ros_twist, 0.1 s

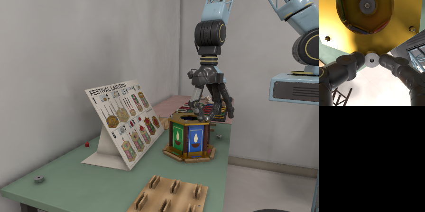R 356 337 167, 0 -1 -100, -44 -90 0, 19, tips 0 -22 175, 30 94 176, 0 20 178, -30 94 177. Camera 88 1027 357, 55 -81 -21, -82 -57 0

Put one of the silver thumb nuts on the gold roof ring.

twist: {linear: {x: 0.000, y: 0.000, z: 0.000}, angular: {x: 0.00, y: 0.00, z: -0.91}}
gripper: {position: 0.005}
thumb: {thumb_x: 0.000, thumb_y: 0.000, thumb_z: 0.000}
index: {index_x: 0.000, index_y: 0.000, index_z: 0.000}
middle: {middle_x: 0.000, middle_y: 0.000, middle_z: 0.000}
ring: {ring_x: 0.000, ring_y: 0.000, ring_z: 0.000}
